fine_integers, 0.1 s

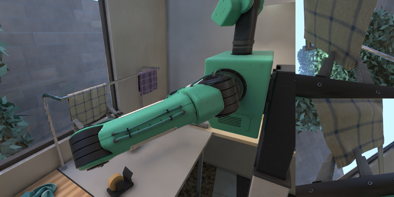R 693 200 346, 79 6 61, -61 -3 79, 40. L 695 407 349, 79 1 61, 61 1 -79, 39. Base. Camera -40 773 730, 56 -75 -34, -81 -58 -5
69344,19954,34599,6824,7512,15086,4003,69510,40712,34876,-7148,7096,-14354,3902,0,0,0

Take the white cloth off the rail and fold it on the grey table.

69238,19900,34756,6812,7509,15104,3203,69483,40676,35023,-7154,7095,-14350,3102,-4,-8,-4
